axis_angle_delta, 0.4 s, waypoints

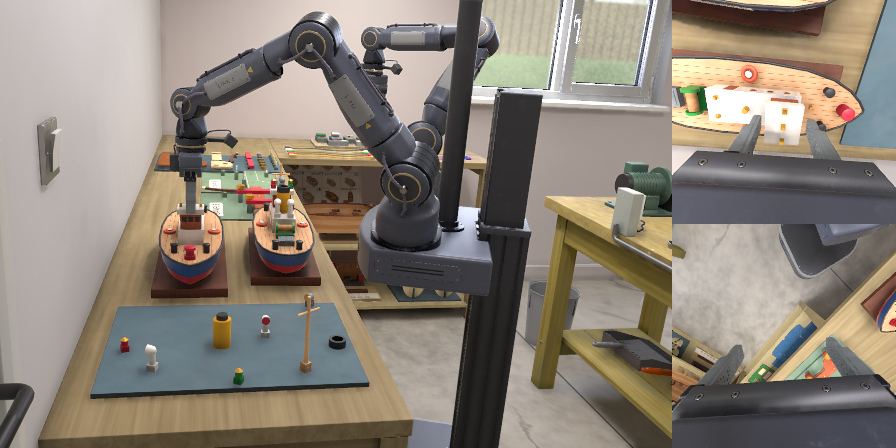R 228 -421 324, 0 1 -100, 43 90 1, 110. L 539 228 173, 0 0 -100, -35 94 0, 59. Base. Camera 4 1571 563, 15 -95 -28, -98 -17 6

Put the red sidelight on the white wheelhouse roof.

right position: 0.0 0.0 0.0
left position: -0.4 4.8 4.1; rotation: 0.03 -0.01 1.00 1.7; gripper: 2.9
base: 0.0 0.0 0.0
